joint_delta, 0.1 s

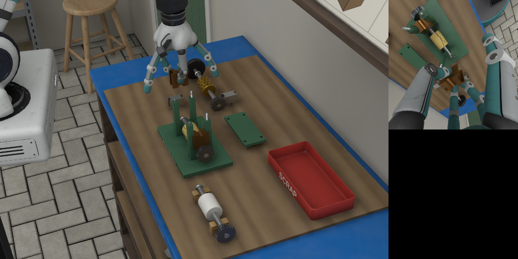R joints -37 29 114 0 37 -66, 444 292 186, 0 0 -100, -22 98 0, 16, tips 0 -18 146, 89 -29 145, 7 14 145, -7 13 145, -89 -29 145. Torso joints 780. Base. Camera 362 -1067 986, 7 81 -58, 99 -12 -6

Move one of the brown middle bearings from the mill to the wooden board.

R458530480501490541509t500540463i500499500m493467476r508465474l500500500 B500500500
